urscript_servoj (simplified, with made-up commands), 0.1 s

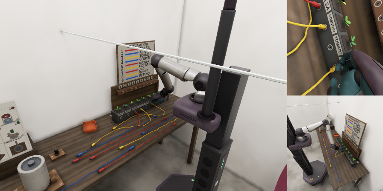R joints -3 80 -38 95 -41 -52 15, 572 -190 76, 21 -34 -92, 85 53 0, 10, tips 18 29 106, 18 65 108, 7 43 74, -10 41 66, -21 39 60. Torso joints 829. Base. Camera -372 907 834, 65 -63 -43, -69 -72 3
servoj([-0.0598, 1.3885, -0.6629, 1.6561, -0.7215, -0.9153, 0.2596])
rq_move(228)
set_thumb([0.018, 0.029, 0.106])
set_index([0.018, 0.065, 0.108])
set_middle([0.007, 0.043, 0.074])
set_ring([-0.010, 0.041, 0.066])
set_little([-0.021, 0.039, 0.060])
set_torso([0.829])
set_base([0.000, 0.000, 0.0000])

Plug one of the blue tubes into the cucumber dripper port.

servoj([-0.1192, 1.3385, -0.6100, 1.7242, -0.5320, -0.7184, 0.3779])
rq_move(229)
set_base([0.000, 0.000, 0.0001])
